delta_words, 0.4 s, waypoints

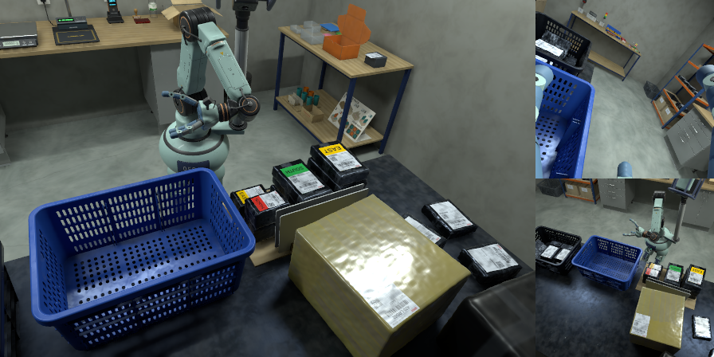R -258 611 1009, -95 7 -31, -31 -4 95, 142, tips 0 -82 147, 71 41 147, -71 41 147. Base. Camera 1104, 5 63 77, 100 -8 0

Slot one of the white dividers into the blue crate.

R up 1 away 1 B505497554
